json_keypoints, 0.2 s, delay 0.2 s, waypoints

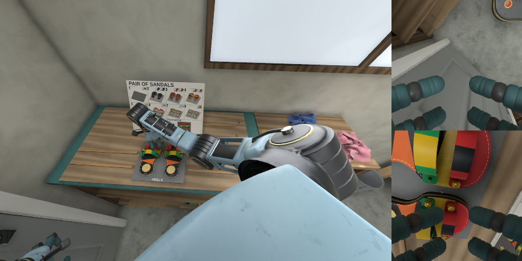R 521 -157 947, -11 -16 -98, 84 -54 0, 21, tips 19 -19 109, 19 18 109, -19 19 109, -19 -19 109. L 343 316 961, 17 0 -98, -98 0 -17, 22, tips 19 19 109, 19 -19 109, -19 -19 109, -19 19 109. Base. Head -40 53. Camera 110 -47 1564, 46 -39 -80, -64 -77 0
{"right": {"points": [534.4, -137.2, 1064.9, 504.1, -145.8, 947.3, 538.8, -167.9, 947.2], "thumb": [18.6, -19.0, 108.8], "index": [18.6, 18.4, 108.5], "middle": [-18.6, 19.0, 108.7], "ring": [-18.6, -18.7, 109.1]}, "left": {"points": [322.0, 315.6, 1079.5, 322.4, 315.8, 957.7, 363.3, 315.6, 964.9], "thumb": [18.6, 18.9, 109.1], "index": [18.6, -18.8, 108.9], "middle": [-18.6, -18.5, 108.6], "ring": [-18.6, 18.6, 108.6]}, "base": [0.0, 0.0, 0.000], "head": [-0.697, 0.926]}

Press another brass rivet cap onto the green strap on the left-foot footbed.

{"right": {"points": [534.8, -136.2, 1079.2, 503.7, -145.5, 961.9, 538.5, -167.4, 961.6], "thumb": [18.6, -19.0, 108.7], "index": [18.6, 18.5, 108.5], "middle": [-18.6, 18.3, 108.6], "ring": [-18.6, -18.8, 109.0]}, "left": {"points": [322.7, 315.4, 1079.2, 323.2, 315.8, 957.5, 363.9, 315.6, 964.7], "thumb": [18.6, 18.9, 109.0], "index": [18.6, -19.4, 108.7], "middle": [-18.6, -18.2, 108.5], "ring": [-18.6, 18.2, 108.5]}, "head": [-0.695, 0.926]}
